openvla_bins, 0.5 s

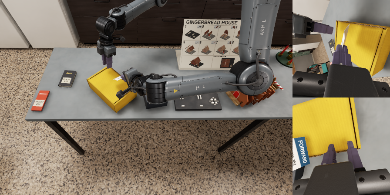R -212 -182 917, -13 69 71, -68 -58 44, 28. L -103 -98 803, -49 -25 84, 31 85 43, 0. Base. Camera 1678, 3 -55 -83

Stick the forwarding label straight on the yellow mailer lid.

84 131 128 134 141 118 1 72 108 150 129 109 100 0 128 128 128
